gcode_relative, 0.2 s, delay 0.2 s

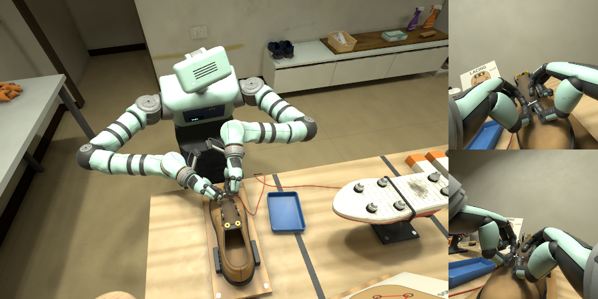R 665 -10 95, 40 78 -48, 79 -3 61, 5, tips 15 27 90, 15 53 92, 5 37 62. L 663 5 91, 48 -37 -80, -88 -16 -45, 0, tips 15 -32 90, 17 -43 92, 6 -36 57. Base. Camera 1032 -52 705, -67 10 -74, 21 98 -6

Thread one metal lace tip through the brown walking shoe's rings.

T1 G91 G1 X-1.1 Y-0.6 Z-0.5 A-3.3 B3.9 C-0.5 S11.9
T2 G91 G1 X0.4 Y0.1 Z-0.6 A-1.4 B-0.1 C-1.0 S0.2
